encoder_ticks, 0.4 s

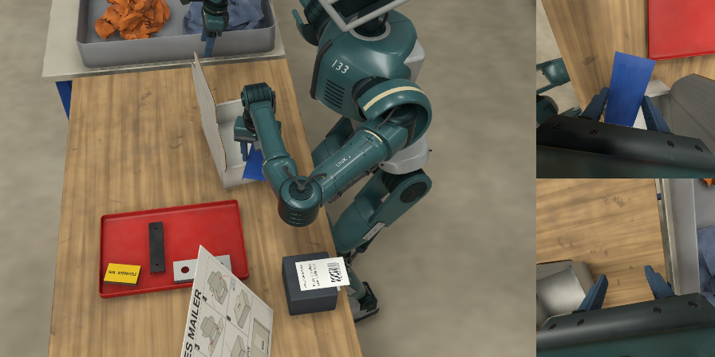R joints 126 88 -114 130 88 -88 49, 364 -356 979, 26 -2 -97, -12 -99 -1, 65. L joints 87 31 -84 124 -89 96 -25, 330 75 931, 0 1 -100, 89 -46 -1, 58. Torso joints 349. Base. Camera 614 1096 2112, -19 -61 -77, -96 29 0
3478,3046,752,3531,3044,1047,2607,65,3039,2400,1094,3460,1032,3141,1768,58,349,0,0,2048

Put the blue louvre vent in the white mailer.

3478,3047,752,3531,3045,1047,2607,65,3037,2145,1074,3272,1003,3127,2091,46,349,0,0,2048
